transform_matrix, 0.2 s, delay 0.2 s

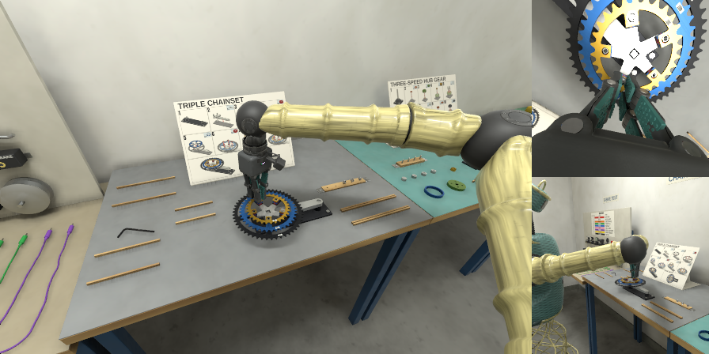R 665 63 937, 0 0 -100, -76 65 0, 8. Base. Camera 137 5 1383, 81 5 -59, 6 -100 0
matrix: -0.649 -0.761 0.001 0.665 -0.761 0.649 -0.003 0.063 0.002 -0.003 -1.000 0.937; gripper: 0.008
base: 0.000 0.000 0.000

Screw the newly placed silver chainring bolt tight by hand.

matrix: -1.000 0.003 0.005 0.669 0.003 1.000 -0.002 0.054 -0.005 -0.002 -1.000 0.935; gripper: 0.000
